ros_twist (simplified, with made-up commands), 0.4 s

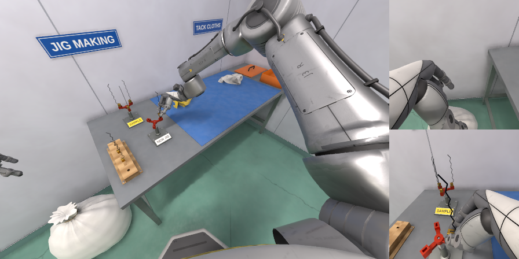R 691 54 140, -28 60 -75, 91 43 0, 2, tips 16 36 135, 17 60 136, 7 48 70, -11 46 62. L 465 526 163, 19 -35 -92, -69 -72 13, 49, tips 11 -6 134, 16 -96 136, 7 -47 80, -11 -43 71. Base. Camera 134 -13 553, 69 -14 -71, -20 -98 0

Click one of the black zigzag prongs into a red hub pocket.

right_twist: {linear: {x: 0.005, y: 0.002, z: -0.005}, angular: {x: -0.03, y: 0.01, z: -0.03}}
right_gripper: {position: 0.000}
right_thumb: {thumb_x: 0.000, thumb_y: 0.000, thumb_z: 0.000}
right_index: {index_x: 0.000, index_y: 0.000, index_z: 0.000}
right_middle: {middle_x: 0.000, middle_y: 0.000, middle_z: 0.000}
right_ring: {ring_x: 0.000, ring_y: 0.000, ring_z: 0.000}
left_twist: {linear: {x: 0.000, y: 0.000, z: 0.000}, angular: {x: 0.00, y: 0.00, z: 0.00}}
left_gripper: {position: 0.049}
left_thumb: {thumb_x: 0.000, thumb_y: 0.000, thumb_z: 0.000}
left_index: {index_x: 0.000, index_y: 0.000, index_z: 0.000}
left_middle: {middle_x: 0.000, middle_y: 0.000, middle_z: 0.000}
left_ring: {ring_x: 0.000, ring_y: 0.000, ring_z: 0.000}
cmd_vel: {linear: {x: 0.000, y: 0.000}, angular: {z: 0.000}}
